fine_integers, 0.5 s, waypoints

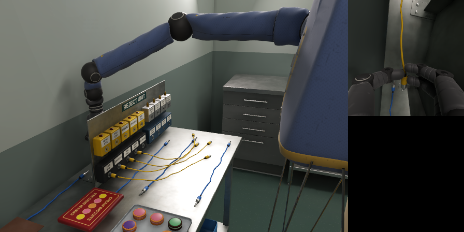R 937 -47 92, -7 2 -100, -99 -11 7, 1, tips 0 -15 158, 15 5 160, -15 12 160. Base. Camera 150 938 689, 37 -86 -35, -92 -39 -2
93749,-4692,9226,23088,-20778,-1011,137,0,-1508,15760,1517,531,15961,-1517,1226,15953,0,0,0

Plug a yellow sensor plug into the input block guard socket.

93907,-4723,24443,23071,-20759,-1081,0,0,-898,15466,1517,-8,15663,-1517,594,15654,-6,-3,-9
